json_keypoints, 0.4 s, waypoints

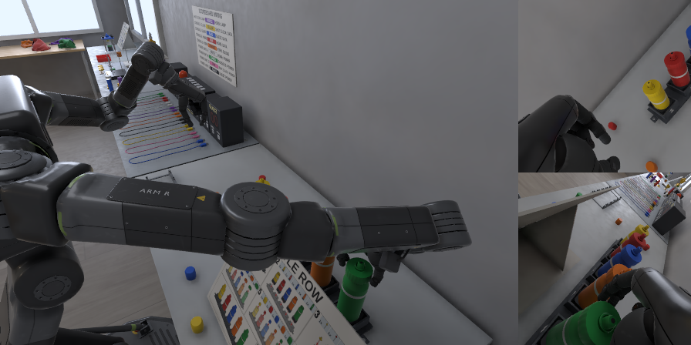R 501 -485 201, 0 0 -100, 0 100 0, 59, tips 14 7 125, 24 80 126, 6 83 125, -10 40 66, -22 39 59. L 452 117 351, 0 0 -100, -91 42 0, 8, tips 15 -30 125, 15 -63 126, 6 -43 75, -10 -40 66, -22 -39 59. Base. Camera 82 -684 732, 51 66 -56, 79 -62 -1
{"right": {"points": [500.7, -484.7, 321.2, 501.0, -524.2, 201.1, 500.7, -445.1, 201.2], "thumb": [14.5, 7.3, 124.6], "index": [24.1, 80.2, 126.0], "middle": [6.4, 82.7, 125.2], "ring": [-9.6, 40.1, 65.6], "little": [-21.5, 38.8, 59.3]}, "left": {"points": [451.7, 116.7, 471.1, 438.9, 122.6, 351.1, 464.2, 110.8, 351.1], "thumb": [15.3, -30.2, 124.6], "index": [15.2, -63.1, 125.8], "middle": [6.3, -43.2, 74.5], "ring": [-10.2, -40.0, 65.9], "little": [-21.6, -39.0, 59.4]}, "base": [0.0, 0.0, 0.000]}

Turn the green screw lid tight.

{"right": {"points": [501.5, -484.4, 321.4, 501.0, -518.8, 201.4, 501.9, -449.5, 201.5], "thumb": [15.1, 13.3, 124.6], "index": [24.1, 76.7, 125.9], "middle": [6.4, 77.6, 125.2], "ring": [-9.6, 39.5, 65.7], "little": [-21.3, 38.7, 59.3]}, "left": {"points": [450.9, 116.5, 471.2, 438.6, 122.9, 351.2, 463.8, 110.9, 351.2], "thumb": [15.2, -30.3, 124.6], "index": [16.8, -61.9, 125.7], "middle": [6.2, -43.3, 73.8], "ring": [-10.3, -40.0, 66.1], "little": [-21.5, -39.0, 59.5]}, "base": [0.4, -0.1, 0.000]}
